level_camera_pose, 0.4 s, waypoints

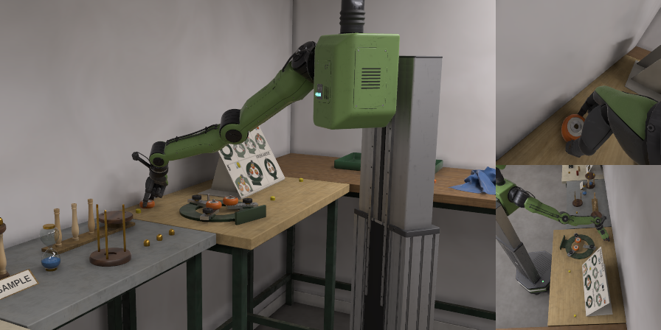R -355 519 2041, -32 95 -6, 14 11 98, 32, tips 15 13 124, 15 76 125, 6 44 67, -10 40 60. Base. Camera 537, 0 18 98, 100 -1 0
R411630760468595494514511598032t500500500i500500500m500500500r500500500 B500500500

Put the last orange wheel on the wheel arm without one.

R411623758467594498524511596017t501521497i502480496m500501495r500502496
